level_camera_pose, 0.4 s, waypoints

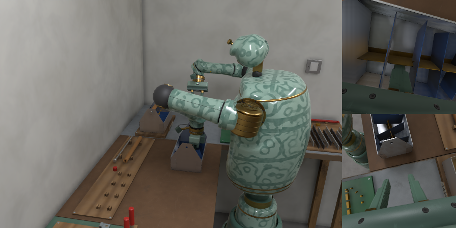R 145 595 1668, -9 88 -47, -98 1 20, 38. L 115 747 1359, -6 100 1, 19 0 98, 0. Base. Camera 786, 0 37 93, 100 -1 0
R536649667491588453402501520038 L529687590494600501519500598000 B500500500

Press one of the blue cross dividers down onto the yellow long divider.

L529670593501600499519500598014
